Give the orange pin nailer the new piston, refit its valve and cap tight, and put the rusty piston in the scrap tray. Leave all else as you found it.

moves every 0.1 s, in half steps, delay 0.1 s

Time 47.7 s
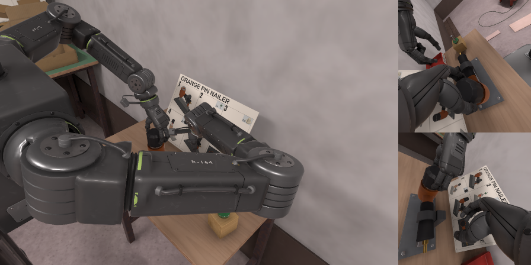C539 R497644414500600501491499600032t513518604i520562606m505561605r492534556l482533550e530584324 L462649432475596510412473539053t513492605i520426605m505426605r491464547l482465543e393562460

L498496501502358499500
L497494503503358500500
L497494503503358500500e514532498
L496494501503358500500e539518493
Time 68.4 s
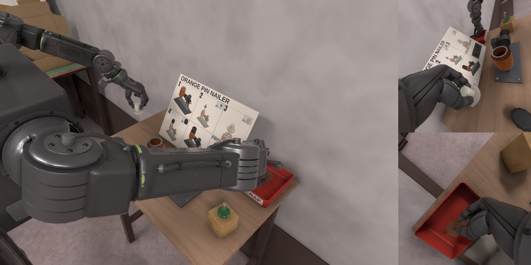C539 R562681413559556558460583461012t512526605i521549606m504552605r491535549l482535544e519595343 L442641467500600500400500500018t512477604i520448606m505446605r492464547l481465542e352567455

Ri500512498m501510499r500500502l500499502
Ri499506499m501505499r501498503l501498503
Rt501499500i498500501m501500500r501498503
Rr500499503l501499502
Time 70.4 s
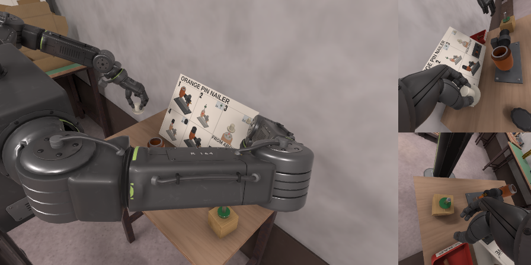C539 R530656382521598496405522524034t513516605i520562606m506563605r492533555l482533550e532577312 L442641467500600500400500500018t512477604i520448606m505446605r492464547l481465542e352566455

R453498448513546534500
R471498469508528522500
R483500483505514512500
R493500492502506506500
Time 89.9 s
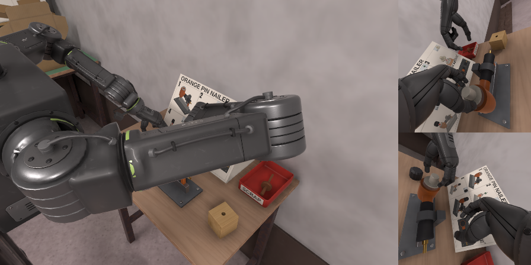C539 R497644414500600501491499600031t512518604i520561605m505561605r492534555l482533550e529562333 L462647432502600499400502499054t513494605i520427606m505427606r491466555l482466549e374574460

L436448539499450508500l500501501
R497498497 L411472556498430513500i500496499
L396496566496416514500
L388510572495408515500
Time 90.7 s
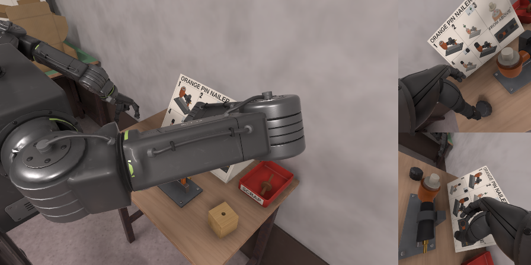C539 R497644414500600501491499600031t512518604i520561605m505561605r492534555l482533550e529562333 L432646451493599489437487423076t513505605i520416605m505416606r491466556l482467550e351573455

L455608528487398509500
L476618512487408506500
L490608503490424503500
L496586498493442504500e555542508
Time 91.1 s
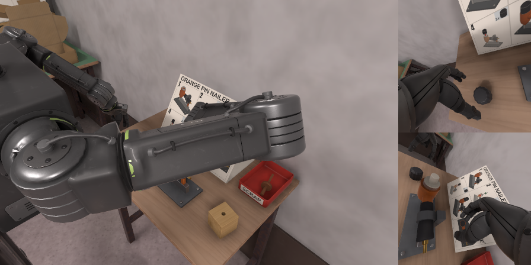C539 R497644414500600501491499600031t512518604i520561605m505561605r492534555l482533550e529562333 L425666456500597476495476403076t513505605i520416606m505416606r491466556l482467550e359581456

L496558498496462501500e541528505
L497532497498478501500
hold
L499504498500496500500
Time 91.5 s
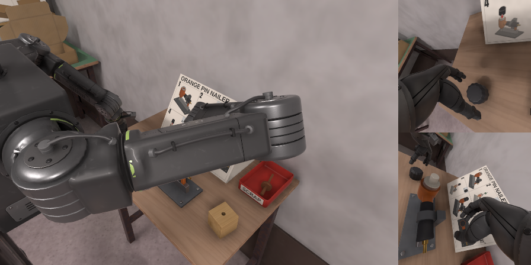C539 R497644414500600501491499600031t512518604i520561605m505561605r492534555l482533550e529562333 L425674455503597474513474404076t513505605i520416606m505416606r491466556l482467550e364585457

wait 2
L500498497
hold
L500502497
L497520497
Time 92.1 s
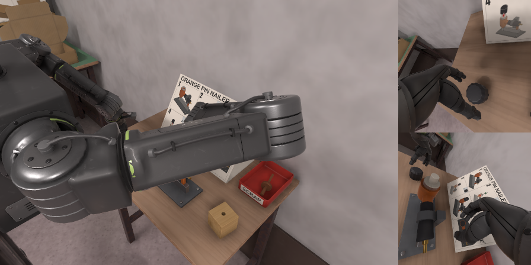C539 R497644414500600501491499600031t512518604i520561605m505561605r492534555l482533550e529562333 L425674455504597474513474404076t513505605i520416606m505416606r491466556l482467550e364585457

L495538497
L495554497
L497558497
L499556498
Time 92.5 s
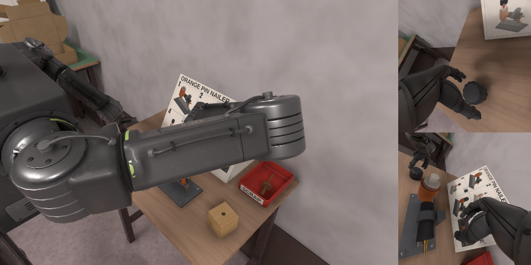C539 R497644414500600501491499600031t512518604i520561605m505561605r492534555l482533550e529562333 L425682455503597474513474404076t513505605i520416606m505416606r491466556l482467550e366589456

L500550497t500497500i500502500m500502500
L500532497t500492500i500508500m500508500
Lt500488500i500511500m500511500
L499502498t500489500i500510500m500511500
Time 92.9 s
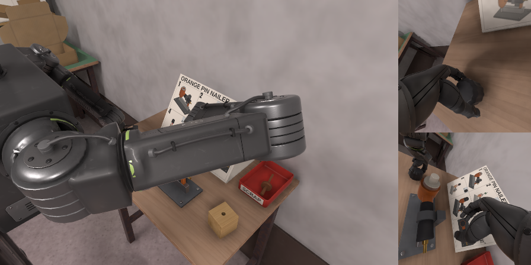C539 R497644414500600501491499600031t512518604i520561605m505561605r492534555l482533550e529562333 L425689455503597474513474404061t513497605i520424606m505424606r491466556l482467550e369593455

Lt500499500i500499500m500501500
Lt500494500i500501500m500502499r500500499l501500499
Lt500488500i499504500m500504499r500500497l501500498
Lt500485499i499507500m500507499
Ll501500498
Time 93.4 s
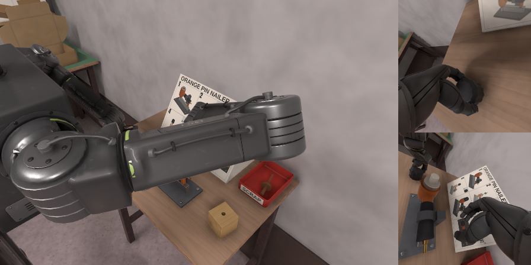C539 R497644414500600501491499600031t512518604i520561605m505561605r492534555l482533550e529562333 L425689455504597474513474404056t513494605i520426606m505426605r491466555l482467549e369593455

Lt501486499i500509500m500509499r500500498l501500498
Lm500510499r500500498
Lt501486499r500500498l500500498
hold
Lm500509499r500500498l500500498
hold
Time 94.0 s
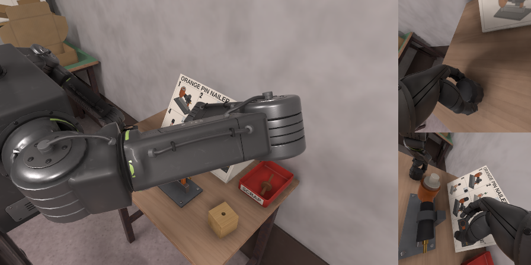C539 R497644414500600501491499600031t512518604i520561605m505561605r492534555l482533550e529562333 L425689455504597474513474404054t513493605i520427606m505426605r492466550l482467545e369593455

L500488497r500499498l500499498
L500468497
L499438498e484464509
L499408498r500499499l500499499
L500388497
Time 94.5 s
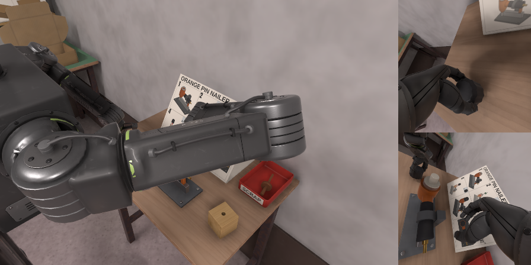C539 R497644414500600501491499600031t512518604i520561605m505561605r492534555l482533550e529562333 L425683455504597474513474404054t513493605i520427606m505426605r492465549l482466543e366588456

L500374497
L500370497
L500366497r500499499l500499500e470434502
L509368492e488422508
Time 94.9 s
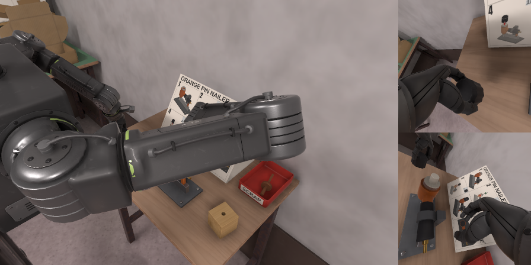C539 R497644414500600501491499600031t512518604i520561605m505561605r492534555l482533550e529562333 L425662455504597475513474404054t513493605i521427606m505426605r492465548l482465543e358578456

L521370485e517406514
L541384470
L563400457501500502500e594394517
L584428444503500503500e629394516
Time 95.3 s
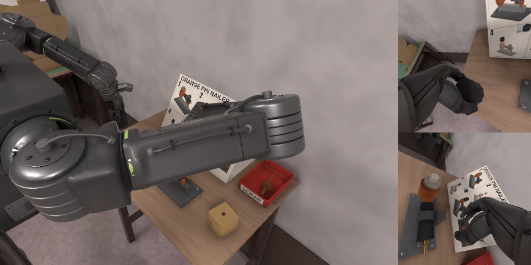C539 R497644414500600501491499600031t512518604i520561605m505561605r492534555l482533550e529562333 L428643454504597475513474404054t513493605i521427606m505426605r492464547l481465543e360567458

L598454437e663398503
L608476429504500502500e679410484
L609490427504500502500e683422464
L602500431e661452457
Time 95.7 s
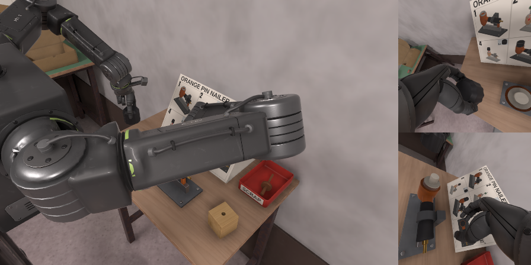C539 R497644414500600501491499600031t512518604i520561605m505561605r492534555l482533550e529562333 L446633442503597476513476404054t513493605i521427606m505426605r492464547l481465543e393547458

L590506439503500500500e631484459
L566520454e592512472
L539538472e561530485
L515550487e539538493
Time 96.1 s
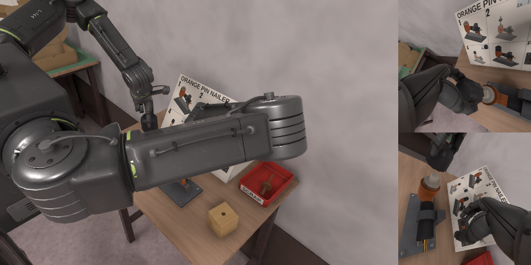C539 R497644414500600501491499600031t512518604i520561605m505561605r492534555l482533550e529562333 L461635433502598478514478403054t513493605i521427606m505426605r492464547l481465543e411546453

L505552496e524536498
L499540498
L497526500
hold
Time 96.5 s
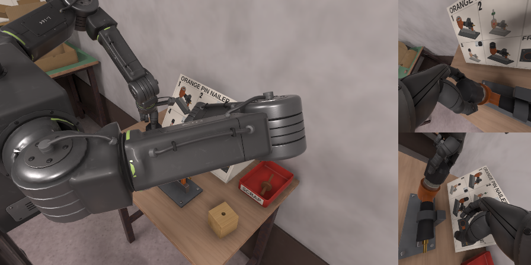C539 R497644414500600501491499600031t512518604i520561605m505561605r492534555l482533550e529562333 L462643432503597478514478403054t513493605i521427606m505426605r492464547l481465543e414550452

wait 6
L497500500
hold
hold
L499498498
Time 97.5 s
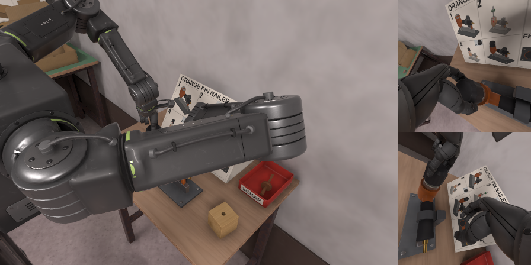C539 R497644414500600501491499600031t512518604i520561605m505561605r492534555l482533550e529562333 L462645432503597478513478403054t513493605i521427606m505426605r492464547l481465543e415551452

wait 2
L500502497500496500500
L500508497500492500500
L500510497500480500500
L499510498502470499500
L497508500502462499500
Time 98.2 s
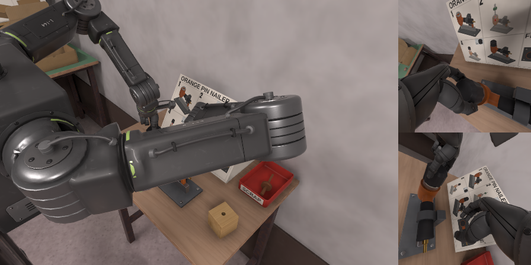C539 R497644414500600501491499600031t512518604i520561605m505561605r492534555l482533550e529562333 L463646432504597478520478405054t513493605i521427606m505426605r492464547l481465543e416553452

L497508500500460500500e522506489
L497506500500458500500e525490484
L497506497500456500500
L499504498500458500500t502486499i498508500
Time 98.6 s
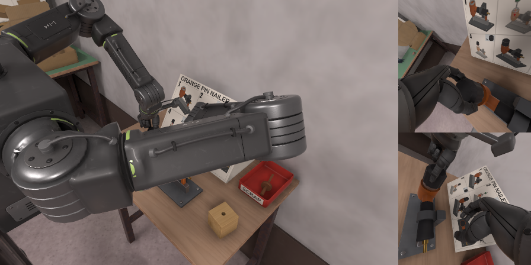C539 R497644414500600501491499600031t512518604i520561605m505561605r492534555l482533550e529562333 L462648432510598480543478412054t513493605i521427606m505426605r492464547l481465543e419553450

L499504498500462500500
L497506500500476500500
L497508500500492500500
L497506500500520500500
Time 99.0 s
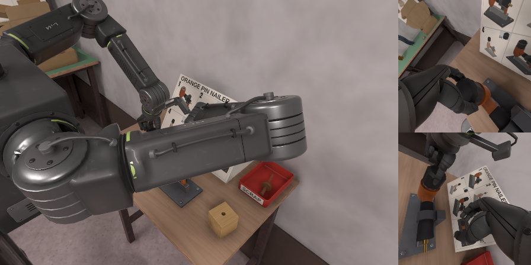C539 R497644414500600501491499600031t512518604i520561605m505561605r492534555l482533550e529562333 L463649432513597482559478422054t513493605i519427606m505426605r492464547l481465543e420555450

L500504500500550500500e499488498
L502502499500588500500e487490506
L503502497500622500500t500485499
L502502496500642500500e447508530
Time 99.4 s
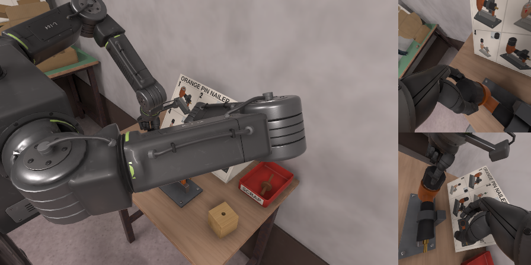C539 R497644414500600501491499600031t512518604i520561605m505561605r492534555l482533550e529562333 L463649432509597480539478411054t514493605i519427606m505427605r492464547l481465543e419553450

L500502494500652500500e420530542
L499502493499652498500e391560551
L499502493499654498500e382572546
L498502494499652498500e394560533
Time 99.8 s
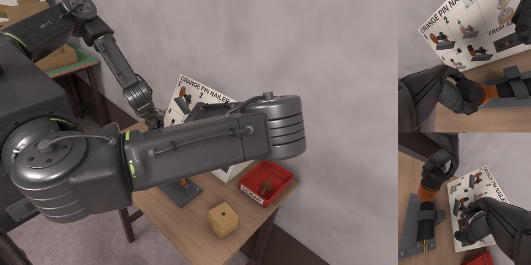C539 R497644414500600501491499600031t512518604i520561605m505561605r492534555l482533550e529562333 L463649432487597481449477417054t513493605i519427606m505427605r492464547l481465543e403560458

L495502494500654497500t500485499i500508500e416538519
L495502494500652497500e445508510
L495502494499652498500e474490504
L493502495499646498500
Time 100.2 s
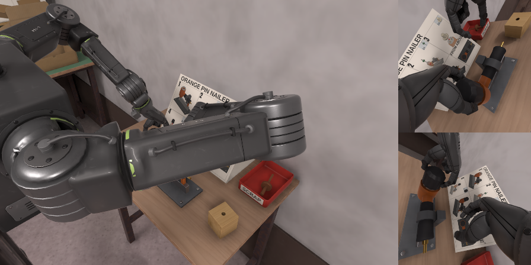C539 R497644414500600501491499600031t512518604i520561605m505561605r492534555l482533550e529562333 L462649432477597495405477478054t513492605i519426606m505426605r492464547l481465543e392563461

L495502497499640498500e503506500
L496502498499638498500e503540500
L493502498497644500500
L493502498497650500500
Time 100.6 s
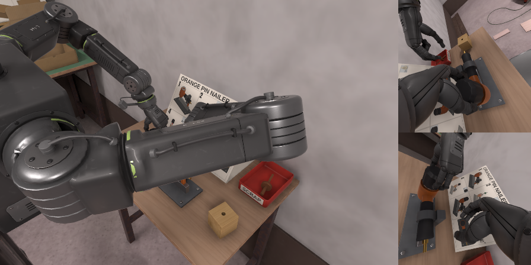C539 R497644414500600501491499600031t512518604i520561605m505561605r492534555l482533550e529562333 L462649432481597514420477556054t513492605i520426606m505426605r492464547l481465543e392563461

L494502500497654500500t499486499
L494502500497654500500e564522485
L493502501498652501500e575506480
L496502501498652501500e584482475
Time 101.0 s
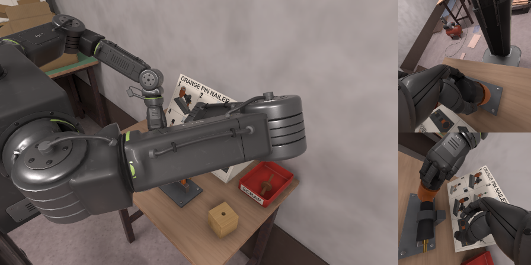C539 R497644414500600501491499600031t512518604i520561605m505561605r492534555l482533550e529562333 L462649432501597522504478597053t512492605i520426606m505426605r492464547l481465543e401571459

L496502501501652502500e589462471
L497500503501654502500e592448463
L498500504501654502500e581448462
L500500503501652502500e567454464
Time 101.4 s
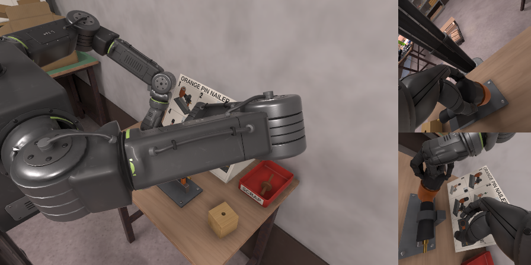C539 R497644414500600501491499600031t512518604i520561605m505561605r492534555l482533550e529562333 L462650432518597513579478557054t512493605i520427606m505427605r492464547l481465543e415563454

L500500503501650502500e557454465
L500500503501616502500
L498500501501568502500
L499500498500528500500
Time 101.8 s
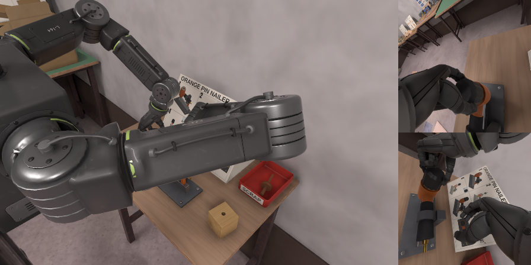C539 R497644414500600501491499600031t512518604i520561605m505561605r492534555l482533550e529562333 L462650433522598496596478484053t512493605i520427606m505427605r492464547l481465543e422557450

L499500498
hold
Lt501485499
Lt501490500i500505500m500505500
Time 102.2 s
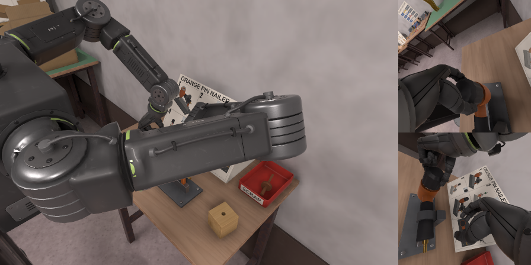C539 R497644414500600501491499600031t512518604i520561605m505561605r492534555l482533550e529562333 L462649432521598495595478478055t512493605i520427606m505426605r492464547l481465543e422557450

Lt500498500i500501500m500501500
Lt500501500i500499500m500499500
Lt500501500i500499500m500499500
Lt500502500i500498500m500498500
Lt500502500i500497500m500498500
Lt500507500i500494500m500494500r500500501l500500501
Lt500506500i500496500m500496500r500500503l501502504
Lr500501503l500501503
Lr500502505l500502504
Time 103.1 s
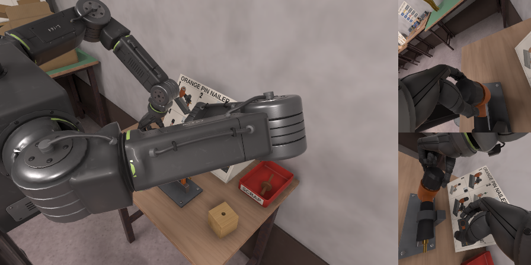C539 R497644414500600501491499600031t512518604i520561605m505561605r492534555l482533550e529562333 L463650432521598495595478477068t512501605i520420606m505420605r492464548l482465544e422557450

L497500500500484500500r500501503l500500503
L497500497500440500500r500500503e495510504
L497498497502394499500r500500502l501500501
L498498494502364499500l500500501e476512515
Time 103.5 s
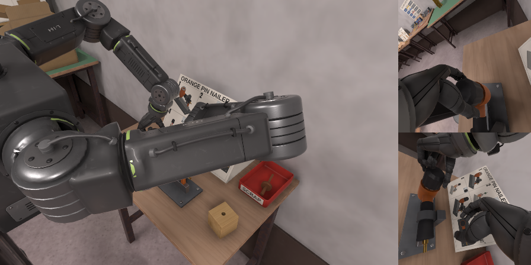C539 R497644414500600501491499600031t512518604i520561605m505561605r492534555l482533550e529562333 L462650432522598497597478488069t512502605i520420606m505420605r492465553l482466548e421557450

L498498494502354499500
L499498496499350498500r500501501l500500501
L502498496499350498500l501501501e438528532
L500498497500350497500e426534534
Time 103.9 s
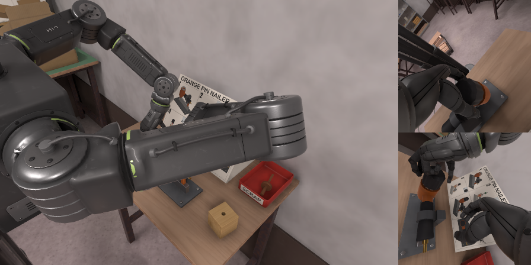C539 R497644414500600501491499600031t512518604i520561605m505561605r492534555l482533550e529562333 L462650432515597517566477571069t512502605i520420606m505420605r492466555l482467550e413560455

L500498497502350499500
L500500497502348499500
L502498499500348500500e435504519
L502498499499350498500e435508516
